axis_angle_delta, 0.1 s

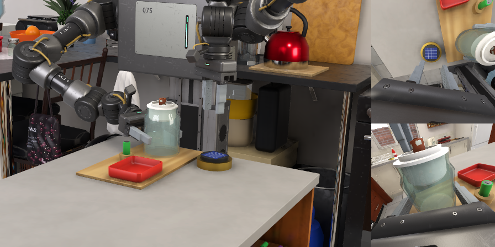R 473 192 935, 34 92 -18, 94 -34 0, 93. L 470 330 1031, 0 0 -100, -48 -88 0, 42. Camera 1824 941 1363, -86 -44 -25, -46 89 3

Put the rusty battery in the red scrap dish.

right position: 0.0 0.0 0.0; rotation: 0.64 -0.76 -0.07 0.2; gripper: 8.2
left position: 0.1 -3.7 3.5; rotation: 0.11 0.99 0.09 0.3; gripper: 3.9
